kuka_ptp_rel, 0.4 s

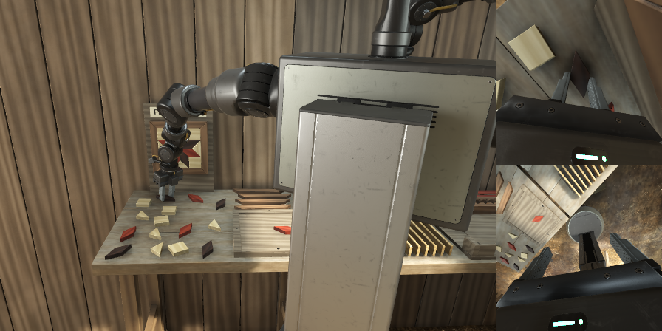R joints 131 0 -88 121 -68 36 -142, 317 13 453, 0 0 -100, 0 -100 0, 110. L joints 60 70 -112 47 -37 12 -23, 352 807 21, 6 22 -97, 97 -25 1, 34. Torso joints 863. Base. Camera -673 -91 654, 83 43 -35, 46 -89 2

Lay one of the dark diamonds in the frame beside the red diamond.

R: PTP_REL {A1 0.03, A2 0.09, A3 0.12, A4 0.23, A5 0.03, A6 -0.02, A7 0.20}
L: PTP_REL {A1 6.89, A2 5.80, A3 0.97, A4 10.24, A5 -5.94, A6 -6.13, A7 -2.21}
L: GRIP(0.0)
